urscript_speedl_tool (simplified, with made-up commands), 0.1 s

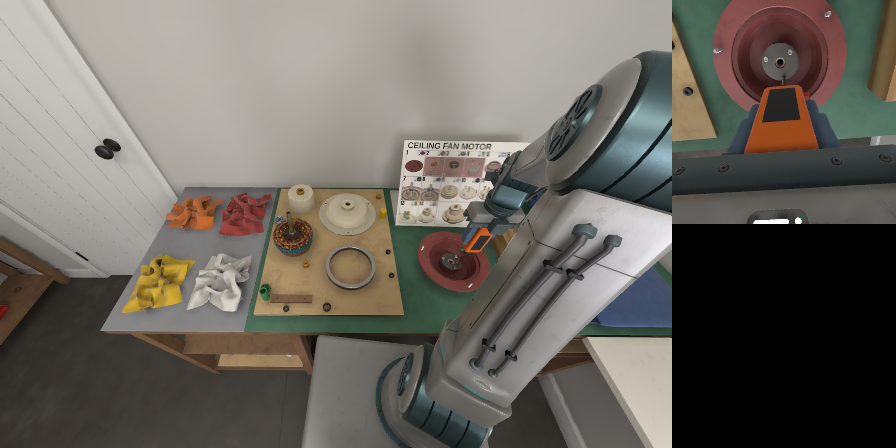R 373 533 392, 0 100 0, 100 0 -2, 42. Base. Camera 716, 0 77 64, 100 0 0

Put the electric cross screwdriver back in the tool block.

speedl(in_tool([0.001, 0.000, -0.035, 0.00, 0.00, 0.00]), a=5)
rq_move(181)
set_base([0.000, 0.000, 0.00])
